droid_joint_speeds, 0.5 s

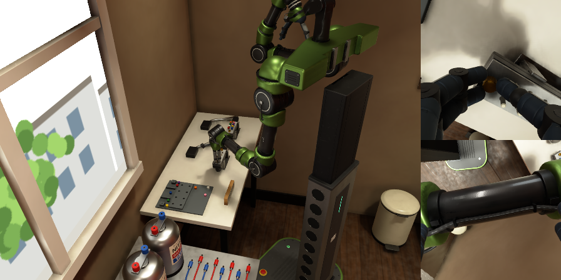R joints -5 79 126 -4 115 2, 275 -197 1626, 0 0 -100, 100 0 0, 126, tips 0 -75 146, 12 74 147, -12 74 147. L joints -9 2 94 18 -61 150, 527 125 955, -2 2 -100, 82 -57 -3, 9, tips 0 14 146, 12 -12 146, -12 -12 147. Torso joints 815. Base. Camera -663 1274 2261, 60 -56 -58, -71 -70 -5

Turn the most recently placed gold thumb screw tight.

[0.00, 0.00, 0.00, 0.00, 0.00, 0.00, 0.00, 0.000, 0.000, 0.000, 0.000, 0.000, 0.000, 0.000, 0.000, 0.000, 0.06, 0.04, -0.05, 0.28, -0.17, -0.49, 1.00, 0.000, -0.014, -0.005, 0.000, 0.010, -0.004, 0.000, 0.009, -0.003, 0.000, 0.000, 0.000, 0.000]
